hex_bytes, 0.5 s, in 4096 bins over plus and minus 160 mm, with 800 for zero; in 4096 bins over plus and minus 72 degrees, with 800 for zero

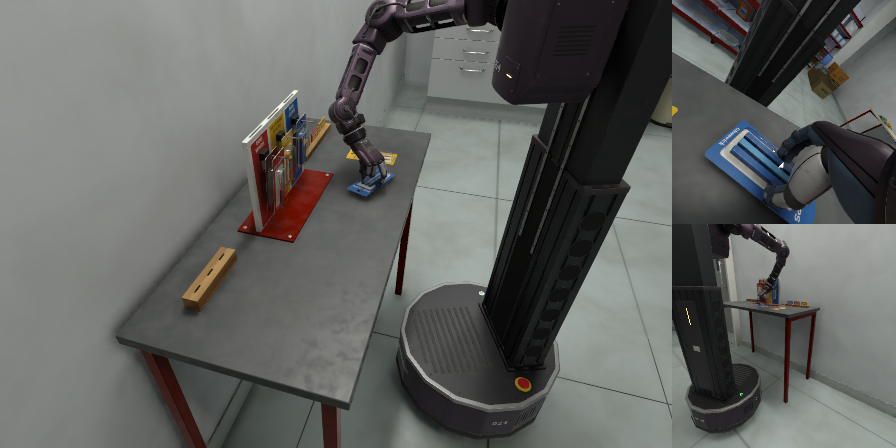R 92 654 1022, -2 100 -1, 79 0 -62, 37, tips 13 14 105, 20 63 105, 5 63 105, -8 33 51, -17 33 46. Base. Camera 1459, -1 62 78, 100 1 0

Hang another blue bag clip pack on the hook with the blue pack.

6F96CF6398A457B9F4B918008008008008008008008008008027FE7ED7FC8017F4800800800
